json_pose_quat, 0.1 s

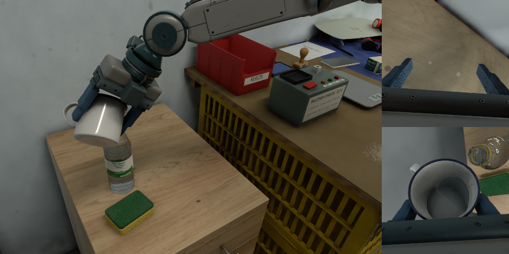R 532 -777 246, 58 -19 -79, -79 9 -60, 81. L 711 238 438, 45 0 -89, 44 -87 22, 110. Camera 658 -304 569, -47 -67 -58, -83 55 5
{"right": {"position": [0.532, -0.777, 0.246], "rotation": [0.170, -0.616, 0.718, -0.276], "gripper": 0.081}, "left": {"position": [0.711, 0.238, 0.438], "rotation": [0.058, 0.941, 0.247, 0.222], "gripper": 0.110}}

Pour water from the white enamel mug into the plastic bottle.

{"right": {"position": [0.533, -0.775, 0.244], "rotation": [0.141, -0.625, 0.715, -0.280], "gripper": 0.071}, "left": {"rotation": [0.059, 0.941, 0.247, 0.223]}}
